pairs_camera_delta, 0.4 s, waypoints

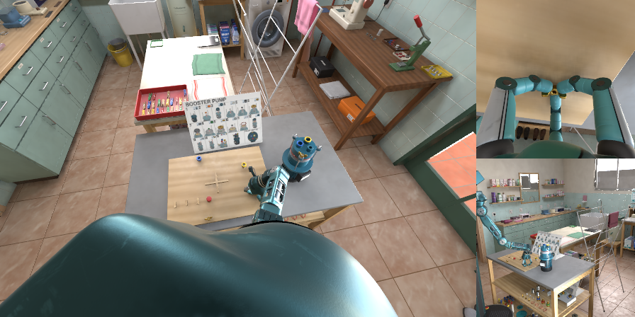R 97 186 938, 0 54 84, 99 10 -7, 11, tips 0 -14 136, 10 6 135, -14 8 136. Base. Head 34 57. Camera 899, 0 -54 -84

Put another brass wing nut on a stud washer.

position x=+10 y=-10 z=-24 rotation rx=+0.0 ry=-0.4 rz=-0.7 grip=-11 thumb thumb_x=+0 thumb_y=+4 thumb_z=-3 index index_x=-4 index_y=-2 index_z=-2 middle middle_x=+6 middle_y=-3 middle_z=-3 | base forward=+0 left=+0 turn_left=+0.0 | head pan=-0.2 tilt=+0.0
